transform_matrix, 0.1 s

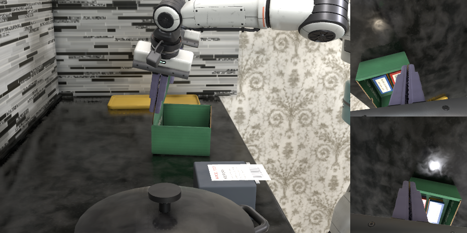R 634 -257 1020, 23 15 -96, -97 14 -21, 2. L 673 67 1018, 15 -43 -89, 97 -10 21, 2. Base. Camera 647 1077 1291, -2 -96 -28, -100 2 0
right matrix: -0.108 -0.968 0.229 0.634 -0.979 0.143 0.145 -0.257 -0.173 -0.208 -0.963 1.020; gripper: 0.002
left matrix: 0.175 0.974 0.145 0.673 0.899 -0.098 -0.427 0.067 -0.401 0.205 -0.893 1.018; gripper: 0.002
base: 0.000 0.000 0.000

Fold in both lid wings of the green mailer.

right matrix: -0.105 -0.967 0.232 0.624 -0.979 0.142 0.148 -0.255 -0.176 -0.212 -0.961 1.020; gripper: 0.000
left matrix: 0.177 0.973 0.146 0.663 0.899 -0.099 -0.428 0.068 -0.402 0.207 -0.892 1.018; gripper: 0.000
